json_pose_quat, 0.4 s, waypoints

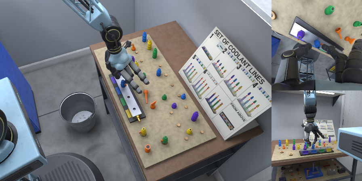R 593 126 105, 5 -13 -99, 36 -92 14, 32, tips 0 -29 176, 30 121 160, 0 27 178, -30 124 158. Base. Camera 298 -450 957, 30 47 -83, 84 -54 0
{"arm": {"position": [0.593, 0.126, 0.105], "rotation": [0.067, 0.980, 0.186, 0.015], "gripper": 0.032, "thumb": [0.000, -0.029, 0.176], "index": [0.030, 0.121, 0.160], "middle": [0.000, 0.027, 0.178], "ring": [-0.030, 0.124, 0.158]}, "base": [0.000, 0.000, 0.000]}

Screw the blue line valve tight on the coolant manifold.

{"arm": {"position": [0.591, 0.124, 0.105], "rotation": [0.056, 0.852, 0.519, 0.038], "gripper": 0.033, "index": [0.030, 0.125, 0.156], "ring": [-0.030, 0.124, 0.157]}, "base": [0.000, 0.000, 0.001]}
